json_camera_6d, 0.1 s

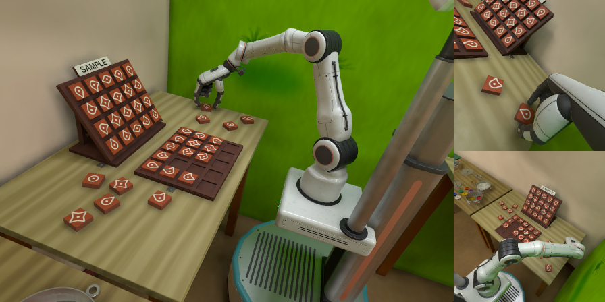R -96 -226 1368, -16 82 55, -98 -8 -17, 35, tips 21 27 177, 22 106 178, 9 62 105, -14 57 94, -30 55 84. Base. Camera 602, 14 -83 -55
{"arm": {"position": [-0.096, -0.226, 1.368], "rotation": [0.096, 0.565, -0.819, -0.982, -0.081, -0.171], "gripper": 0.035, "thumb": [0.021, 0.027, 0.177], "index": [0.022, 0.106, 0.178], "middle": [0.009, 0.062, 0.105], "ring": [-0.014, 0.057, 0.094], "little": [-0.030, 0.055, 0.084]}, "base": [0.000, 0.000, 0.000]}

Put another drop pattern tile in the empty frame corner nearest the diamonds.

{"arm": {"position": [-0.096, -0.226, 1.368], "rotation": [0.096, 0.566, -0.819, -0.982, -0.081, -0.171], "gripper": 0.030, "thumb": [0.022, 0.033, 0.177], "index": [0.022, 0.100, 0.178], "middle": [0.009, 0.061, 0.106], "ring": [-0.014, 0.057, 0.094], "little": [-0.030, 0.056, 0.084]}, "base": [0.000, 0.000, 0.000]}
